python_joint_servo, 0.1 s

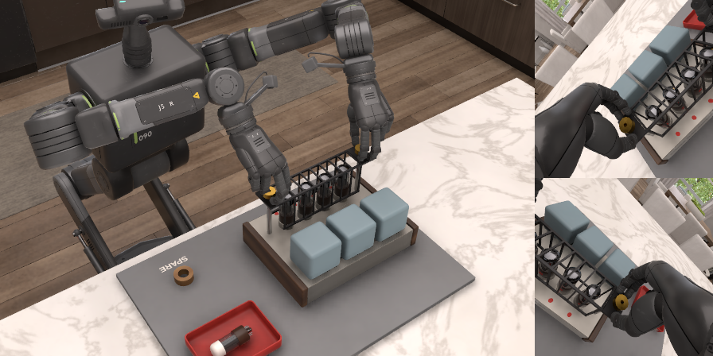R joints 133 19 -95 91 88 -82 69, 527 -12 186, 0 0 -100, 100 6 0, 31, tips 15 24 124, 24 70 126, 6 70 125, -10 41 60, -21 39 55. L joints 129 49 -94 92 96 -75 24, 551 217 186, 0 1 -100, -93 36 0, 30, tips 16 -24 124, 24 -70 125, 6 -69 126, -10 -41 60, -22 -40 54. Torso joints 198. Base. Camera 1252 -612 1076, -57 47 -67, 64 77 -1
right.servo_j([2.319, 0.336, -1.663, 1.584, 1.538, -1.435, 1.203])
right.gripper.move(0.031)
right.move_thumb(0.015, 0.024, 0.124)
right.move_index(0.024, 0.070, 0.126)
right.move_middle(0.006, 0.070, 0.125)
right.move_ring(-0.010, 0.041, 0.060)
right.move_little(-0.021, 0.039, 0.055)
left.servo_j([2.254, 0.858, -1.633, 1.611, 1.680, -1.312, 0.423])
left.gripper.move(0.030)
left.move_thumb(0.016, -0.024, 0.124)
left.move_index(0.024, -0.070, 0.125)
left.move_middle(0.006, -0.069, 0.126)
left.move_ring(-0.010, -0.041, 0.060)
left.move_little(-0.022, -0.040, 0.054)
torso.move(0.198)
base.move(0.000, 0.000, 0.000)

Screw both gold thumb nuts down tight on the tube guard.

right.servo_j([2.192, 0.442, -1.536, 1.564, 1.648, -1.273, 0.618])
right.gripper.move(0.030)
right.move_ring(-0.010, 0.040, 0.064)
right.move_little(-0.021, 0.040, 0.056)
left.servo_j([2.346, 0.763, -1.747, 1.668, 1.493, -1.475, 1.040])
left.move_thumb(0.015, -0.024, 0.124)
left.move_index(0.023, -0.070, 0.126)
left.move_ring(-0.010, -0.041, 0.062)
left.move_little(-0.021, -0.039, 0.058)
torso.move(0.199)
